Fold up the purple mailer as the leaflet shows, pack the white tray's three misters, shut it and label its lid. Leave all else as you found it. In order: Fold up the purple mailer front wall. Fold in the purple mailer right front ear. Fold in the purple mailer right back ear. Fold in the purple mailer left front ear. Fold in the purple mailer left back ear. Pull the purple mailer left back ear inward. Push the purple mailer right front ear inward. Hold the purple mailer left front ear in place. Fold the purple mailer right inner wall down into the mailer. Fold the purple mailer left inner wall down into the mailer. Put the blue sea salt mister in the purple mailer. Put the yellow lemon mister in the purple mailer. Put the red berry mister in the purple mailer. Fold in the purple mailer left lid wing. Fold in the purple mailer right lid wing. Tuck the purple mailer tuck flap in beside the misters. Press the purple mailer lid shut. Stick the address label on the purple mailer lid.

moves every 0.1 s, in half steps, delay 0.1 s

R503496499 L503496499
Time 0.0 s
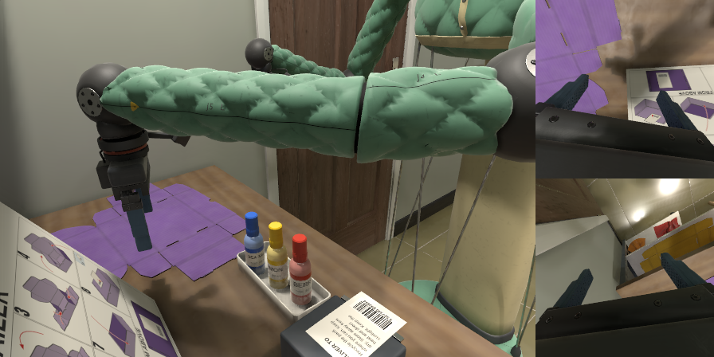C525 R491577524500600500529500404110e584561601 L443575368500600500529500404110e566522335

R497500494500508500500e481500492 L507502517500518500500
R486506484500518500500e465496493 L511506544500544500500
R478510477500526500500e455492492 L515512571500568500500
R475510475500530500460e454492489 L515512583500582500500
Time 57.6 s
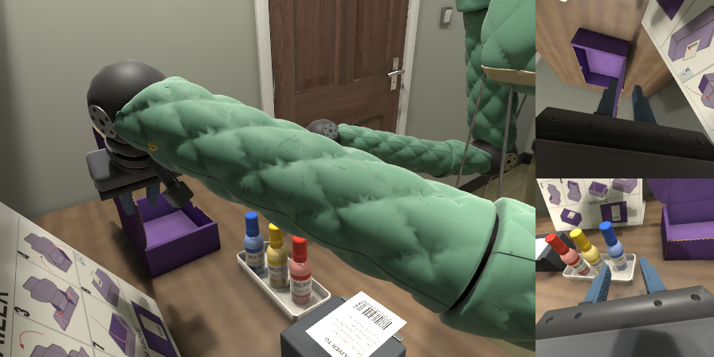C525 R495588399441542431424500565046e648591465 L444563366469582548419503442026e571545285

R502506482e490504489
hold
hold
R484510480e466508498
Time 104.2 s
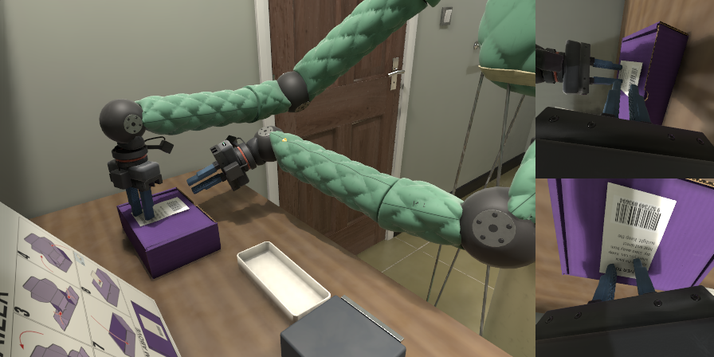C525 R422596414497600498587501450028e517547500 L447586430411533469530594515014e581573353

hold
R510488504 L528488508497500501500
R518476509 L554478515494502499536e514510500
R534478521 L571472523494502499500e518512497
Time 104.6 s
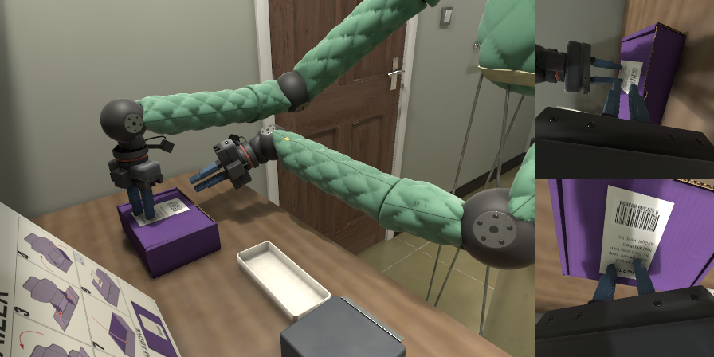C525 R423595415498600498587501450029e518547501 L450586431411533469530594513014e582573353

R547490530 L573468522494502499500e519512500
R539510524 L572470521494502499500e519512503
R515518510 L564474519494502499500e516508505
R504518498 L551480516494502499500e512506507
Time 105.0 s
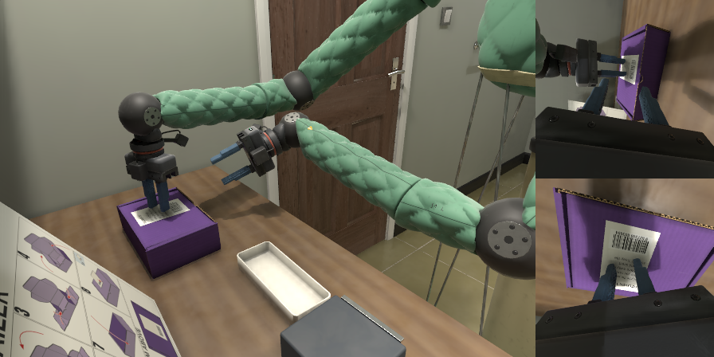C525 R430595419497600498587501451029e522548508 L466579436411533469532594508050e589577351

R501506498 L542484512e509504508
R506488501 L526490507498500499500
R515476507 L511494502
R532478520
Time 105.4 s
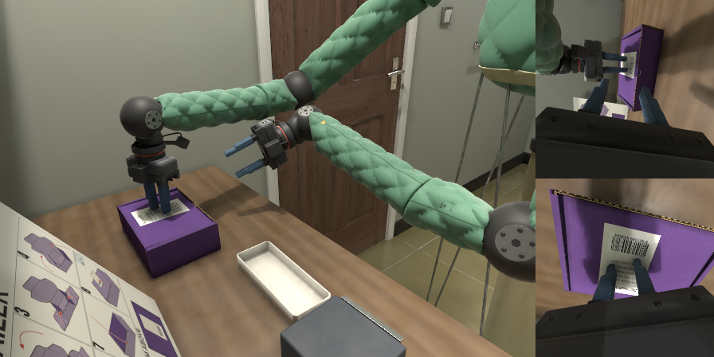C525 R431594420498600498587501451029e523547510 L472577438411533469533594506050e591579352

R546494531
R537510523
R516518508
R504516498
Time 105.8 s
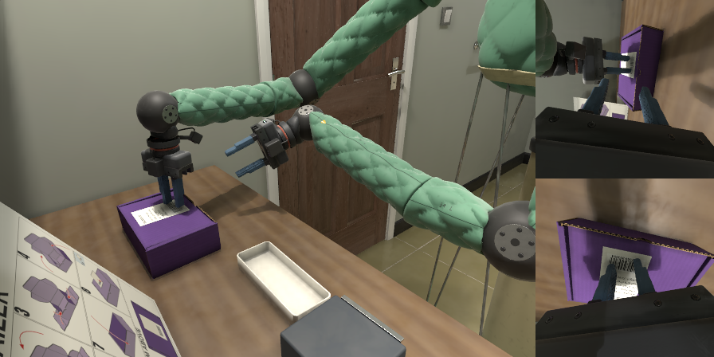C525 R438596425497600498587501451029e527548516 L472577438411533469533594506050e591579352

R501502498
R498474499
R494444501500502500540
R483418504500502500540
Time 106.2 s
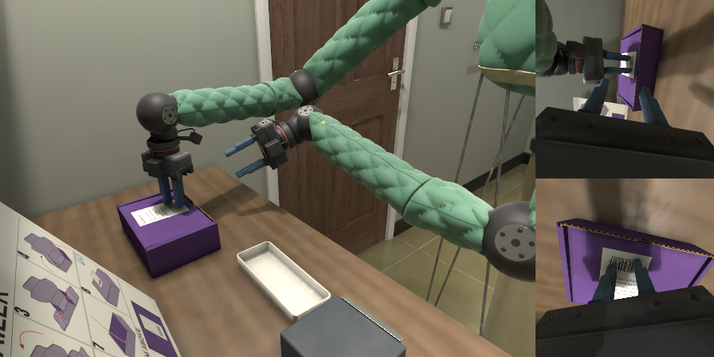C525 R437592425498600498587501450029e526547516 L472578438411533469533594506050e591579352

R472410506502500501540
R462412507502500501535
R460424508500500500500
R462434507
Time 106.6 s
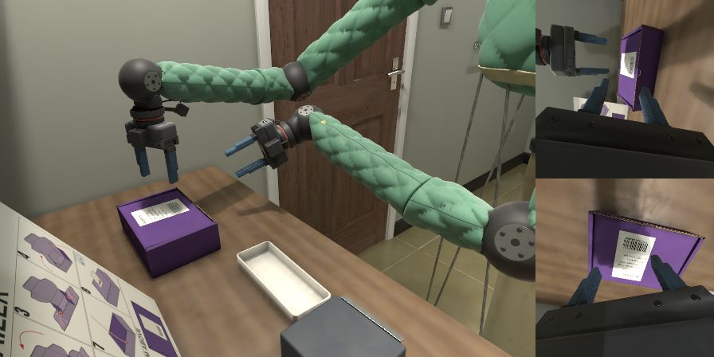C525 R430576426497600499586502450080e521542515 L472577438411533469533594506050e591579352

R468442506
R483464504
hold
R503496499
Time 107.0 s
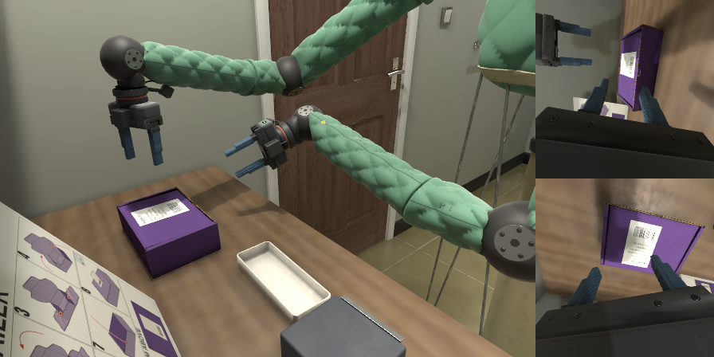C525 R424567427497600498587501450080e516537514 L472577438411533469533594506050e591579352

hold
hold
hold
hold
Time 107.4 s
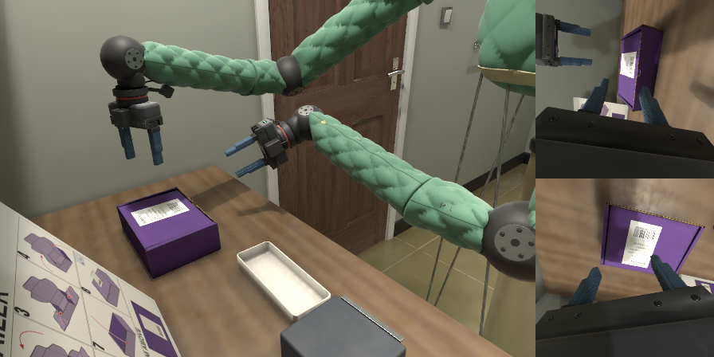C525 R424567428497600498587502450080e516537514 L472577438411533469533594506050e591579352

hold
hold
hold
hold
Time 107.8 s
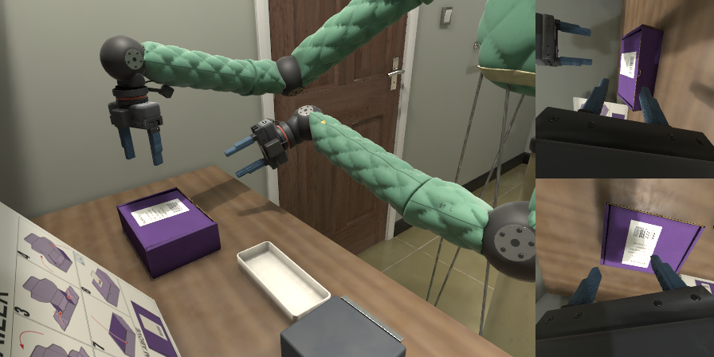C525 R424567427497600498587502450080e516537513 L472577438411533469533594506050e591579352

done
